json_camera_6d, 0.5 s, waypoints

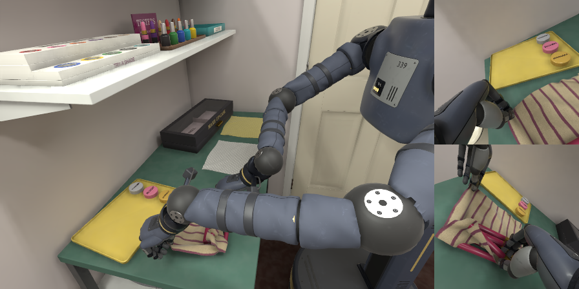R 31 201 711, 1 86 51, -95 -15 28, 9, tips 16 34 124, 21 59 126, 4 56 126, -12 53 122, -28 53 109. L -131 254 606, 16 74 65, 98 -4 -19, 0, tips 17 -40 125, 17 -51 125, 4 -48 126, -13 -47 122, -28 -49 109. Base. Camera 1021, -6 -86 -50
{"right": {"position": [0.031, 0.201, 0.711], "rotation": [-0.317, 0.492, -0.811, -0.948, -0.153, 0.278], "gripper": 0.009, "thumb": [0.016, 0.034, 0.124], "index": [0.021, 0.059, 0.126], "middle": [0.004, 0.056, 0.126], "ring": [-0.012, 0.053, 0.122], "little": [-0.028, 0.053, 0.109]}, "left": {"position": [-0.131, 0.254, 0.606], "rotation": [0.118, -0.671, 0.732, 0.981, -0.037, -0.192], "gripper": 0.000, "thumb": [0.017, -0.040, 0.125], "index": [0.017, -0.051, 0.125], "middle": [0.004, -0.048, 0.126], "ring": [-0.013, -0.047, 0.122], "little": [-0.028, -0.049, 0.109]}, "base": [0.000, 0.000, 0.000]}

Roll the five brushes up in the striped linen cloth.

{"right": {"position": [0.031, 0.201, 0.711], "rotation": [-0.318, 0.491, -0.811, -0.948, -0.153, 0.279], "gripper": 0.000, "thumb": [0.017, 0.051, 0.119], "index": [0.020, 0.048, 0.122], "middle": [0.004, 0.051, 0.123], "ring": [-0.013, 0.051, 0.121], "little": [-0.028, 0.053, 0.109]}, "left": {"position": [-0.131, 0.254, 0.606], "rotation": [0.118, -0.671, 0.732, 0.981, -0.037, -0.192], "gripper": 0.000, "thumb": [0.018, -0.065, 0.114], "index": [0.019, -0.036, 0.120], "middle": [0.004, -0.040, 0.122], "ring": [-0.013, -0.048, 0.122], "little": [-0.028, -0.050, 0.109]}, "base": [0.000, 0.000, 0.000]}
